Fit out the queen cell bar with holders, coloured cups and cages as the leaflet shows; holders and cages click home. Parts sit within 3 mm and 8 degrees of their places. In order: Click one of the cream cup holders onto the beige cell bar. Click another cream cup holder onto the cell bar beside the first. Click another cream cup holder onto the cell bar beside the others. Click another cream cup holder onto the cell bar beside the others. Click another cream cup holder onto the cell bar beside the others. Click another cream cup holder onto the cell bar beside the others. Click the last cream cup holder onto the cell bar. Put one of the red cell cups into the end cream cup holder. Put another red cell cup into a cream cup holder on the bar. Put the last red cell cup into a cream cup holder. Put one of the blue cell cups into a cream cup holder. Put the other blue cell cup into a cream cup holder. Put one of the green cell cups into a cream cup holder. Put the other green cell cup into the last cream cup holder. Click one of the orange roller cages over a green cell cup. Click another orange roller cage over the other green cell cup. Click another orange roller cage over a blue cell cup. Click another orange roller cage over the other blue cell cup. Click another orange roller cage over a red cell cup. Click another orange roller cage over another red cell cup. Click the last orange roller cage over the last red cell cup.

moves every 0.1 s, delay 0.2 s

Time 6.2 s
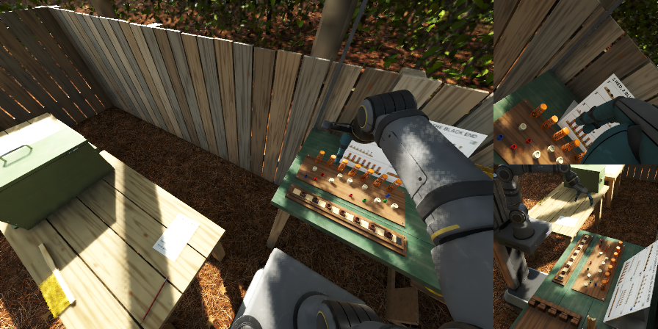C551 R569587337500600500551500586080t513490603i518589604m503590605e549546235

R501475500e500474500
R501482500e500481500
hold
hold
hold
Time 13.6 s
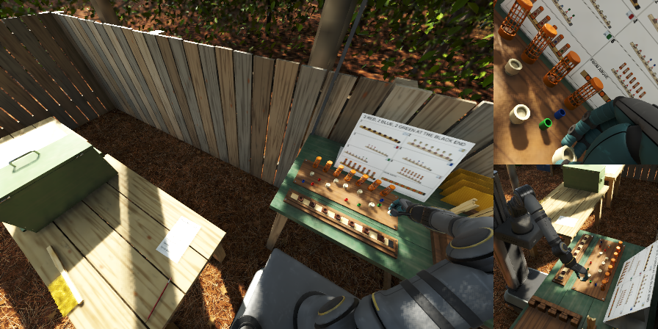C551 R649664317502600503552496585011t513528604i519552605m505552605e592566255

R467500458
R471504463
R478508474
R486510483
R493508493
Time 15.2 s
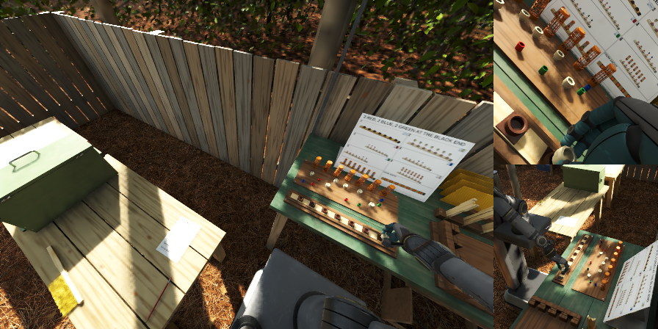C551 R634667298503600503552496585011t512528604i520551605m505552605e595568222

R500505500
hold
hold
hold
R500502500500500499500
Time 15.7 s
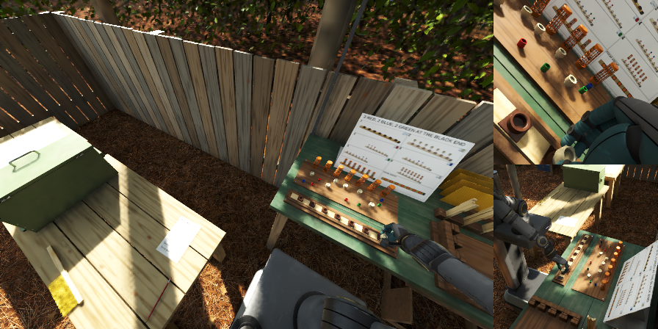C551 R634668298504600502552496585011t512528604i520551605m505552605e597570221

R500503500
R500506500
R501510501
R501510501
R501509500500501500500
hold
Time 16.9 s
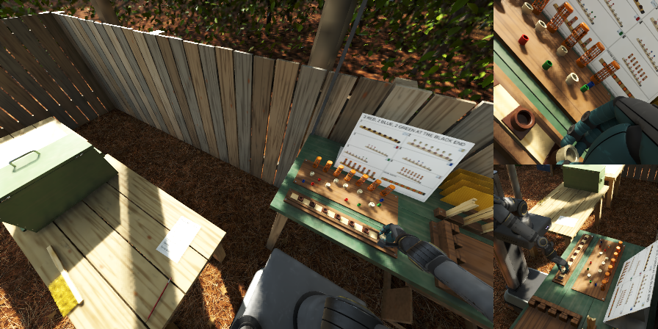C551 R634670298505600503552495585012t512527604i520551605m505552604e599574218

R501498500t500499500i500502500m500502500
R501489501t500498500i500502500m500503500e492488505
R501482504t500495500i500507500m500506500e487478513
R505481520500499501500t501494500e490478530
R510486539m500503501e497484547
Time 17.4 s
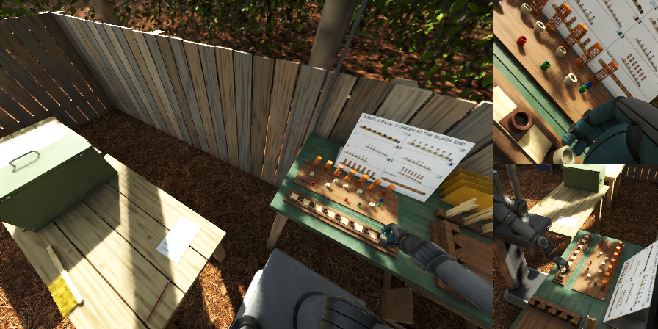C551 R634667298505600502553495585019t512523604i520555605m505556604e596570220

R514493555t501498501e505496555
R516497562501500501500t500499501m500501501e513510550
R516503563e521525539
R515508560e524534533
R513515550500500501500e521536530
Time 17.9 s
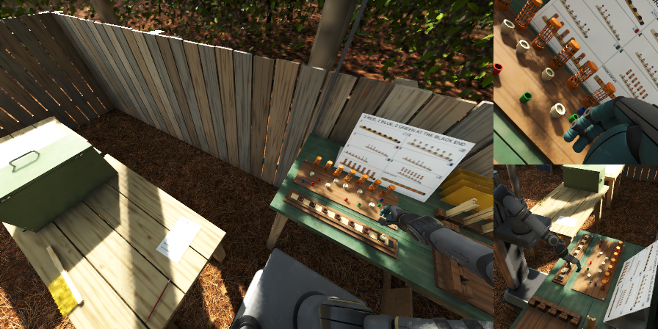C551 R639664319503600503552496585028t513519605i520560605m505560606e599570239

R510520538500500501500
R507523522
R504521510
R501514502
R500507500
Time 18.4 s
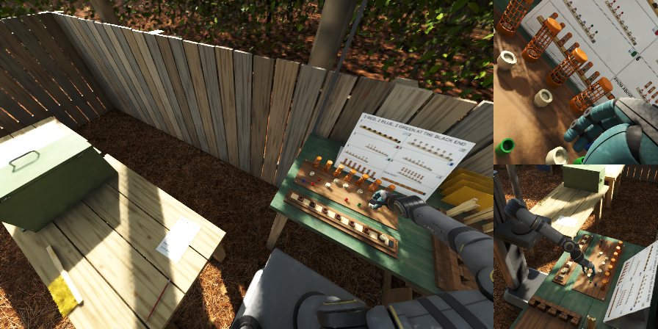C551 R643672334501600503552497585028t513519605i520560605m505560606e606582249

hold
hold
hold
Rt500504500i500498501m501497500
Rt500506500i500493501m501494500
Rt500506500i500495500
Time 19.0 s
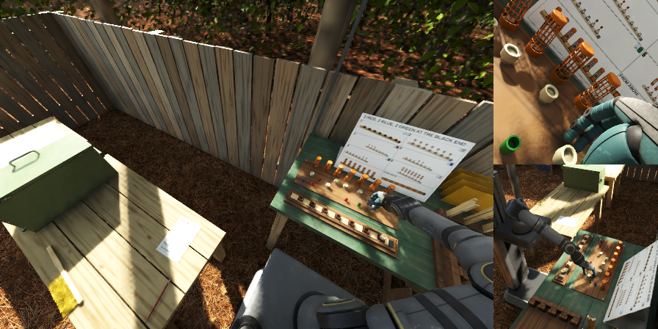C551 R643674335502600503552496585027t513519605i520559605m505559606e606583250

Rt500505500i500493500m500494500
Rt500502499i499497499m500498499
Rt501508498i499494499m499495498
Rt501516494i498492497m499493496
Rt502520493i498490497m499491497
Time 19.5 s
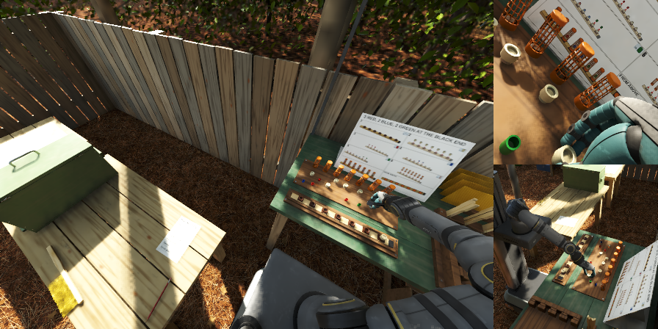C551 R643674335502600503552496585015t513525605i520552605m506553605e606583250

R500498499m500492497
R499489498i499490497m500491497
R496479493
R486473480i499490496
R476473466
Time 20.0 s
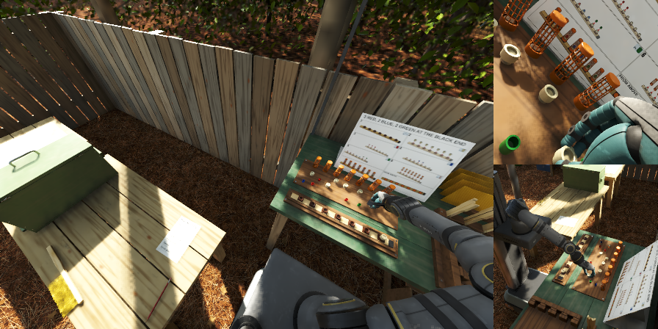C551 R642672334502600503552496585011t513527604i520551605m505552605e605581249

R466480453t501517494i498491497m500492496e469453475
R462487447t501516494i498492497e471461467
R461496447
R465502452t502515495m499493497
R473508464t502516494
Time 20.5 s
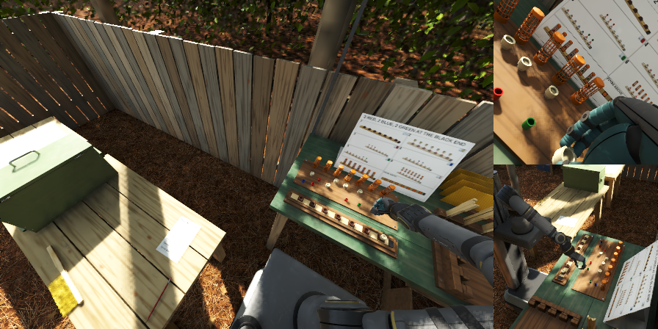C551 R631663318503600503552496585011t512527604i520551605m506552605e595565236

R483511477t503518494m499492497
R491509489
Rt503518493i498491497m500492496
R499501499
Rt502517494
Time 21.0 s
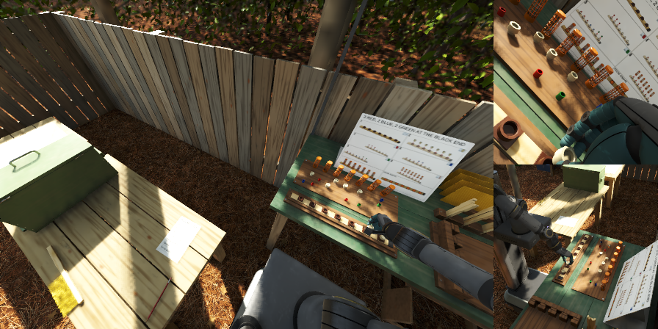C551 R622666306502600503552496585011t512528604i520551605m505552605e595567225

hold
Rt502519493i498489496m499490496
R500502500500500501500t502521492i498488496
R500504500500500502500t502521491
R500506500
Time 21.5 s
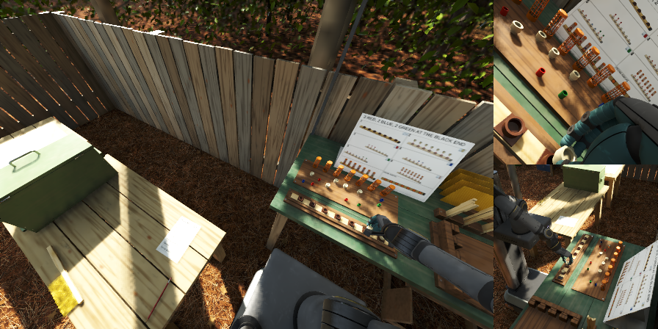C551 R622666305502600503552496585011t513528604i520551605m505552605e595567225

R501506500499500500500
R500505500
R500504500i497488495m500489495
hold
hold
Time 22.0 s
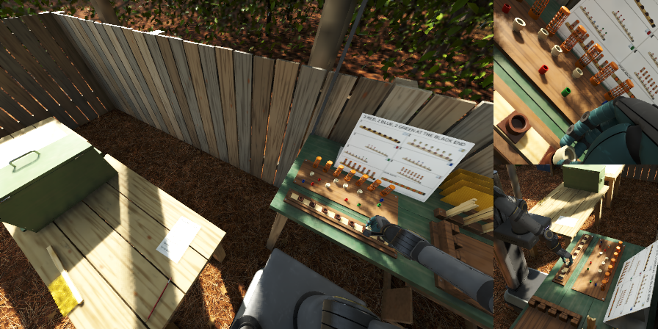C551 R622668305501600502552497585010t512528604i521551606m504552605e597568225

hold
R500502500501500498500
R500503499502500497500
R500507499
R500510500
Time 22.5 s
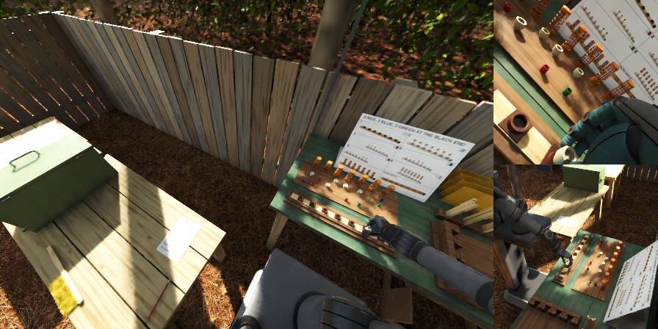C551 R622669305503600504552495585011t512528603i520551605m504552605e598570223

R500510500e509516493
Re507512495
R501506500
hold
hold
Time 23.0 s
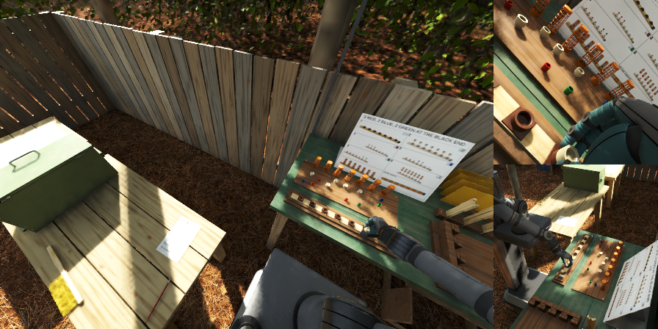C551 R622670306504600504552494585011t512528603i519551605m504552605e600574221

R501502499t501516495i499491497m500492497
R501501499t500505499i500497499m500497499
R501500500t500499500i500501500m500501500
R501498500t500499500i499501500
R500490500t500499500i499502500m500502500
R502482504t500498500i500502500m500502500
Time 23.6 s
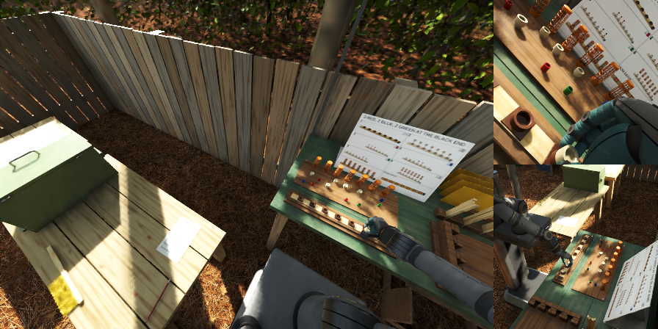C551 R622670305504600504552494585014t512526604i520552605m504553605e600573221

R507481519500497500500t500495500i500506500m500506500
R512485538500495501500t500494500i500506500
R517492553499494501500i500505500m501504500e496489561
R519496560499494501500e494494570
R520498562500494499500
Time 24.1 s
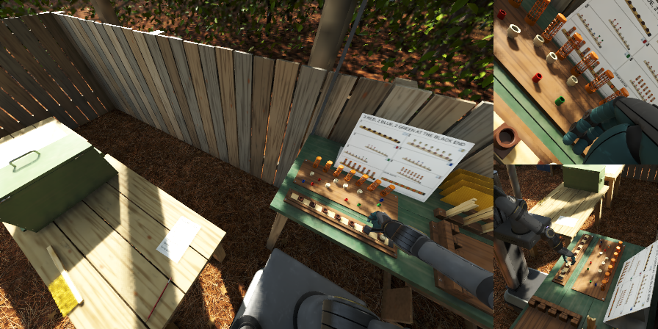C551 R625664315502600504548496587026t512520604i519559605m504559605e596566234

R520499561501495499500
R520503559501495500500
R520507557500495501500
R517514550500495501500
R514520539500495501500
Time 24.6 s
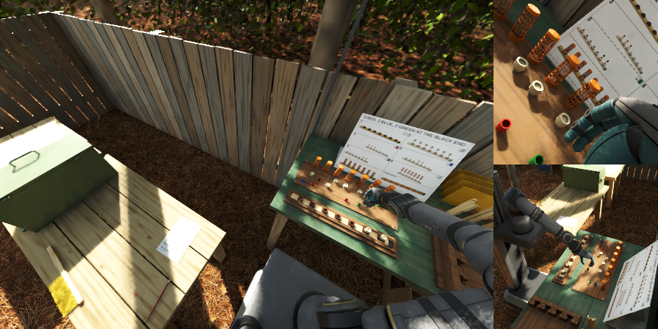C551 R632665339502600504542496591028t512519604i520560605m505560605e603578251

R509523524
R505523511
R502517503
R501509499500500499500
hold
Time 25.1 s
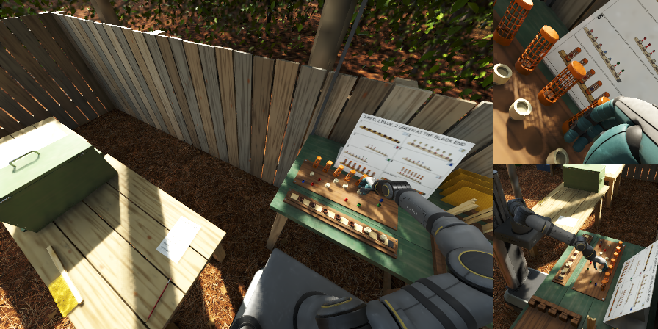C551 R636673352500600503537497593028t512519604i520560605m505560605e608593258

hold
hold
Rt501501500i500499500m500499500
Rt501504500i500495500m500495500
hold
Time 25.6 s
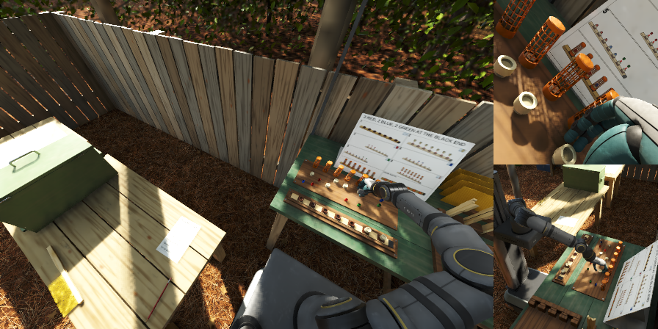C551 R637674352501600503536496593027t512519604i520560605m505560605e608593258

Rt500504500i500495500m500495500
Rt500503500i500495500m500495500
Rt500503500
hold
Rt500501500
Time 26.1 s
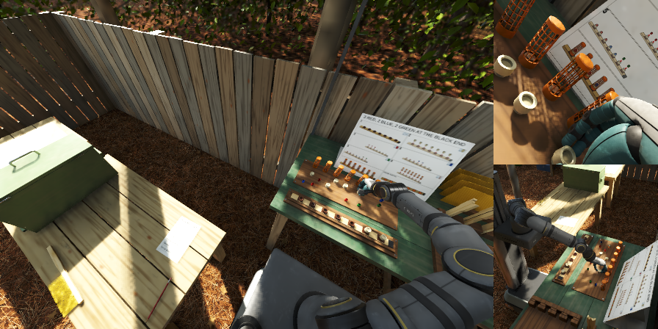C551 R637674352501600503537496593016t513524604i520552605m505552605e608593258

Rt501509497i500496498m500496498
Rt501516495i499492497m500493497
R500499500t502518494i499491497m500491496
R499492498t501517494i498491497
R496482495500501500500t501517494i498490497m499491496
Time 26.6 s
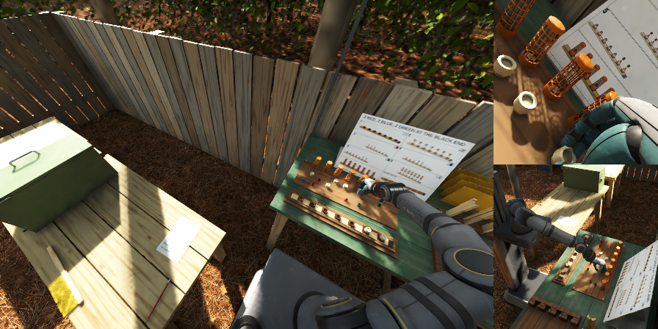C551 R637674352501600503537496593012t513527604i520551605m506551605e608593258

R488474483500503500500
R478473469500505500500
R469478455500506500500e468436483
R464484447500506500500
R464491446499506501500
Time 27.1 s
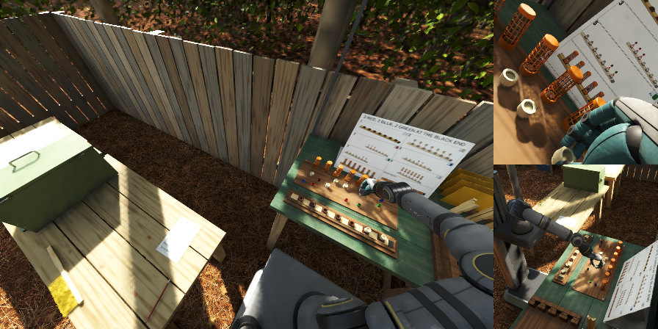C551 R629664341502600504542495591011t513526604i520550605m505551605e602577253

R465496448499505502500
R467501451499505502500
R469503454499505501500
R471505459500505501500
R478509469500504500500
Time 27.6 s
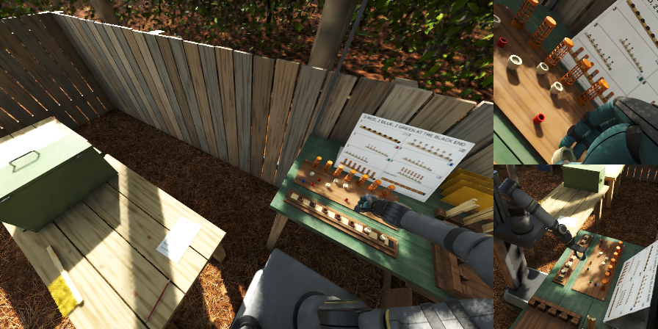C551 R616663321502600503548496588011t513527604i520550605m505551605e592562241

R486511480500503500500e509509479
R493508491e508508490
R497504497499501501500e504504496
Re501501499
hold
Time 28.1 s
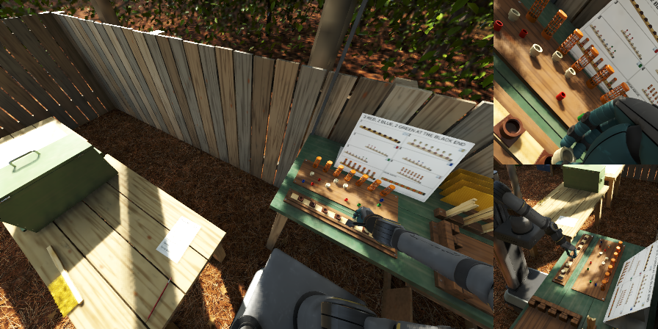C551 R610666313502600503552496585011t513527604i520550605m505551605e594564232

hold
hold
R501502500502500500500t502519493i498490496m500491496
R501504500503500500500t502521492i498489496m500490496
R501506500
R500505501500500499500
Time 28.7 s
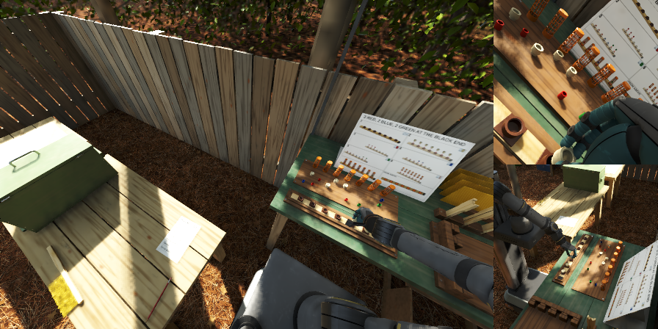C551 R610667313501600504552496585011t513527604i520550605m505551605e596566231

R500505501
R500504501
hold
hold
hold
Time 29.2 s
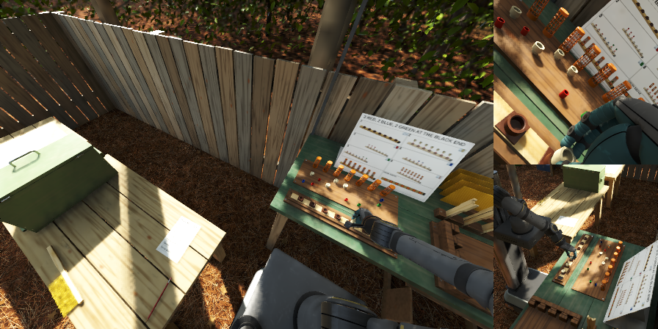C551 R610668313503600504552495585011t513527604i520550605m505550605e598568231

R500502500500500498500
R500503500499500496500
R500507501499500496500
R500510501
R500510500
R501509500
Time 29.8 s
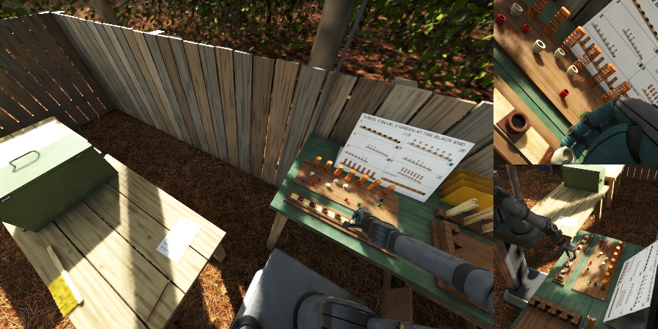C551 R610669313506600504552494585011t513527604i520550605m505550605e599569232

hold
hold
hold
R500503501t501511497i499494498m500495498
R501501500t500501500i500499500m500499500
R501500501t500499500i500501500m500501500
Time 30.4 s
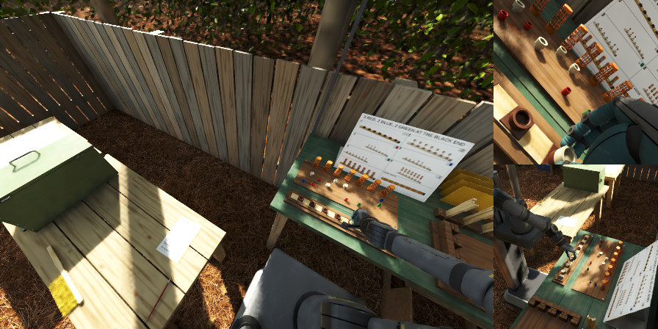C551 R610670313507600504552493585011t512527604i520550605m505551605e600570232

R501498500t500499500i500502500m500502500
R500490501t500498500i500502500m500502500
R501482505t500498500i500503500m500503500
R505480521t500493500i500507500m500507500
R511484539500500501500t500495500e493492532
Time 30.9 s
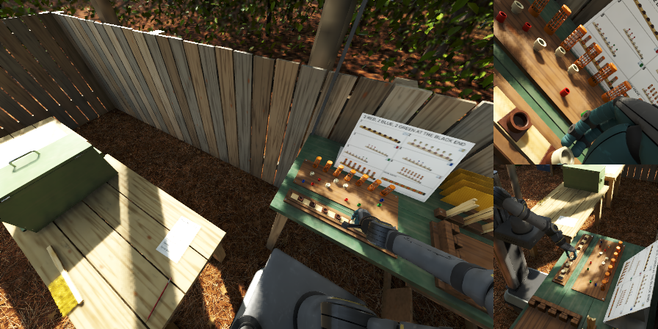C551 R610667313506600503552494585017t512523604i520553605m505553605e596567232

R515491554500500502500e501503542
R516496561500500502500e506512546
R516500563500500502500e509520547
R517503564e510526546
R517506563500500501500e512533543
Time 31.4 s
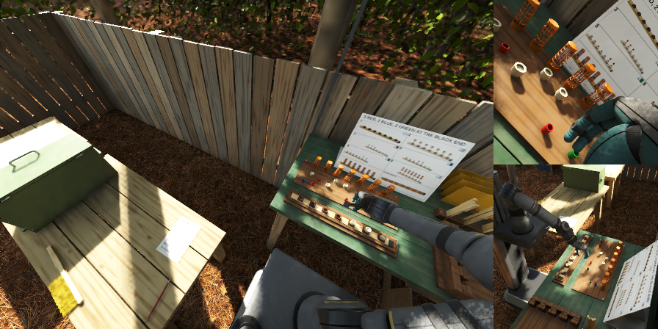C551 R616663334504600503552495585028t512519604i520560605m505560605e596568248

R516510560500500501500
R514516549
R511522537501500501500
R507523522
R504522510
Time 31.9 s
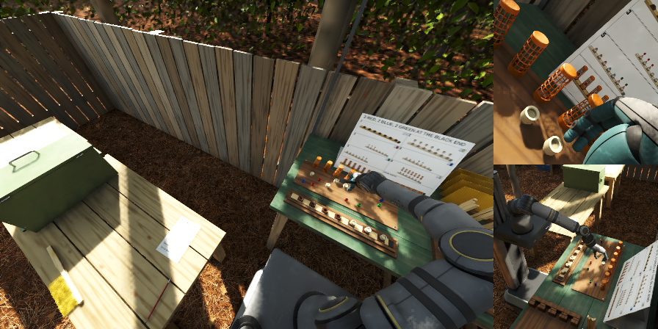C551 R621668357502600503552497585028t512519604i520560605m505560605e600583265

R502514502
hold
hold
hold
hold
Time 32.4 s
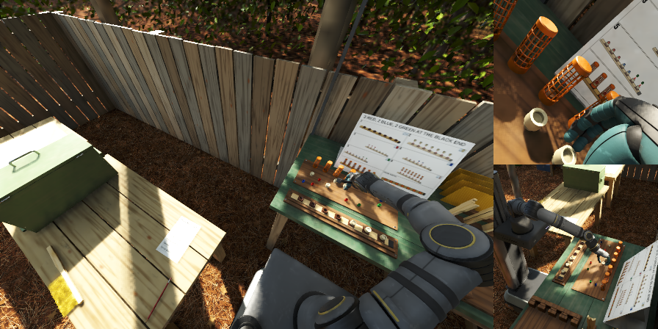C551 R622674360502600503552496585028t512519604i520560605m505560605e601587268

Rt500505500i500495500m500495500
R500500500
Ri500495500m500495500
Rt500504500i500495500m500495500
Ri500496500m500496500
Rt500503500m500497500
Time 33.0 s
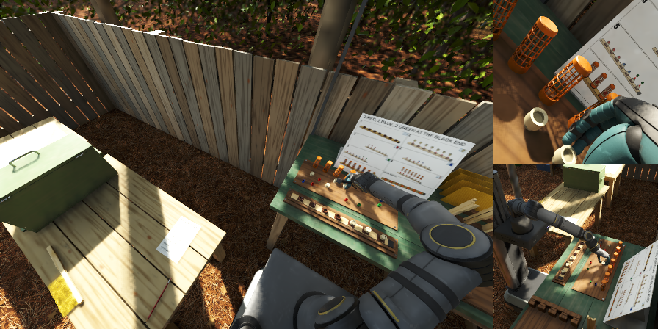C551 R622674360502600503552496585019t512523604i520555605m505555605e601587268

Rt501500500i500499500m500499500
Rt501507498i499496499m500496498
Rt502515495i499492497m499493496
Rt502519493i498490496m499491495
R500494498m499492497
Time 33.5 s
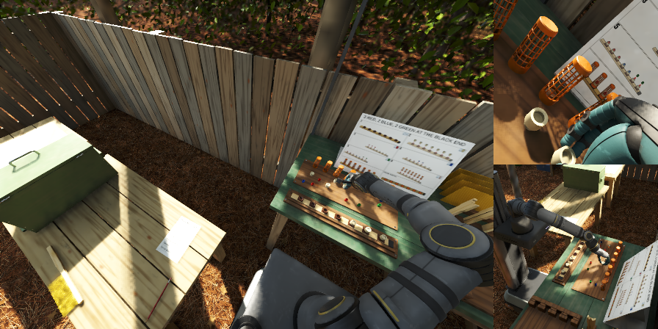C551 R622674360502600503552496585013t513526604i520551605m505551605e601587268

R498485496t501518494m500491497
R492476486
R483473472
R474476457e489458468
R468482447e485457464
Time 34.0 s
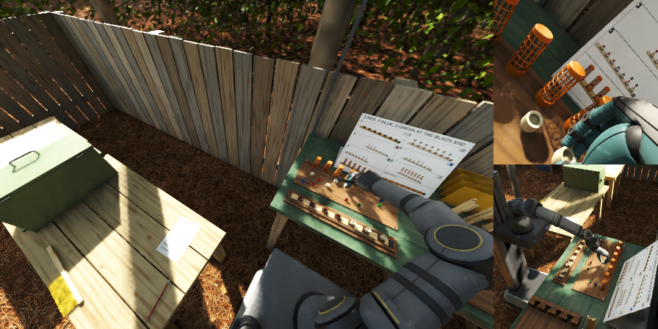C551 R620668356502600504552496585011t513527604i519551605m505551605e599581264

R466489441e483461462
R465494440e482466463
R466498442e484473465
R468502447e487480468
R474506457e493489475
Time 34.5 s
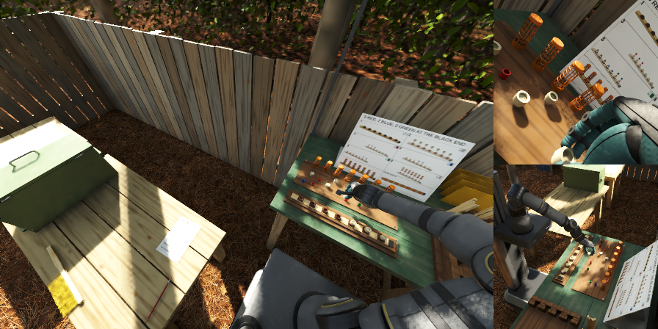C551 R608662335502600504552495585011t512527604i519551605m505551605e593564248

R481511470e501499483
R489511483e505504491
Re505505496
R499503497
hold
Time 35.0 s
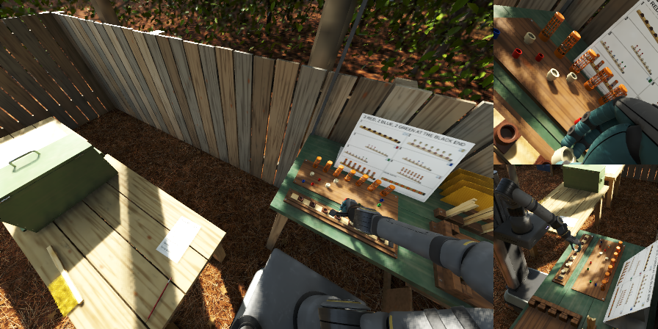C551 R598665320502600504552496585011t512527604i519551605m505551605e593563241

R500500500499500500500
hold
hold
hold
R501502500500500499500t501520492i499490496m499490495
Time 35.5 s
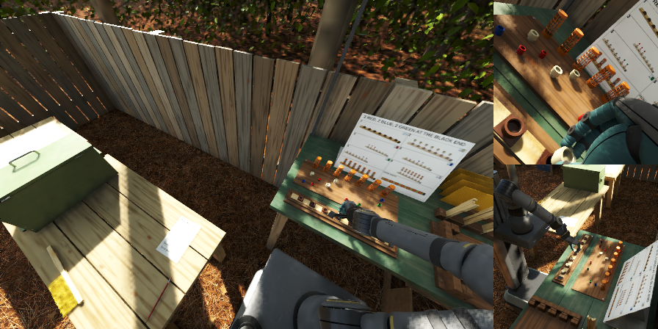C551 R598666320502600503552496585011t512527604i519551605m505551605e593563241

R500504500500500498500t501521492m499489495
R500506500
R500506500499500498500t503521492i498490497
R500505500
R500504500
